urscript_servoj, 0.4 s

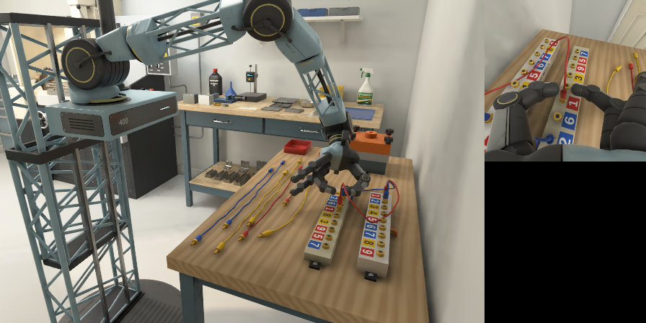R joints -4 71 34 86 95 -96 67, 751 89 959, 13 -87 -47, -99 -16 2, 19, tips 0 -22 158, 30 124 157, 0 20 161, -30 124 157. Torso joints 650. Base. Camera 775 -762 1350, -32 88 -35, 94 34 0
servoj([-0.0733, 1.2316, 0.5978, 1.5091, 1.6559, -1.6827, 1.1631])
rq_move(223)
set_thumb([0.000, -0.022, 0.158])
set_index([0.030, 0.124, 0.157])
set_middle([0.000, 0.020, 0.161])
set_ring([-0.030, 0.124, 0.157])
set_torso([0.650])
set_base([0.000, 0.000, 0.0000])

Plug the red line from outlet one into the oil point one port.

servoj([-0.0729, 1.2322, 0.5968, 1.5078, 1.6556, -1.6829, 1.1622])
rq_move(241)
set_thumb([0.000, -0.017, 0.158])
set_middle([0.000, 0.014, 0.161])
set_ring([-0.030, 0.124, 0.158])
set_base([0.000, 0.000, -0.0001])
